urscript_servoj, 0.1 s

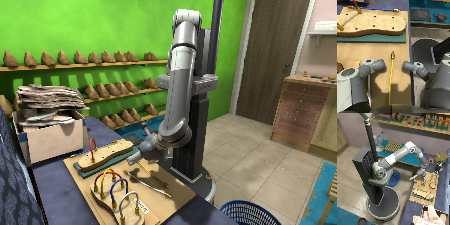R joints -47 64 -6 86 -49 77 -139, 497 212 52, -2 -69 -72, -100 2 0, 44, tips 0 -35 159, 30 125 157, 0 32 161, -30 125 157. Torso joints 798. Base. Camera 861 732 498, -66 -66 -36, -71 70 3
servoj([-0.8177, 1.1113, -0.1083, 1.5025, -0.8516, 1.3520, -2.4274])
rq_move(182)
set_thumb([0.000, -0.035, 0.159])
set_index([0.030, 0.125, 0.157])
set_middle([0.000, 0.032, 0.161])
set_ring([-0.030, 0.125, 0.157])
set_torso([0.798])
set_base([0.000, 0.000, 0.0000])

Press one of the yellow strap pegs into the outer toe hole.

servoj([-0.8112, 1.1343, -0.1208, 1.5017, -0.8231, 1.3096, -2.4144])
rq_move(193)
set_thumb([0.000, -0.033, 0.158])
set_middle([0.000, 0.026, 0.160])
set_torso([0.797])
set_base([0.000, 0.000, 0.0005])
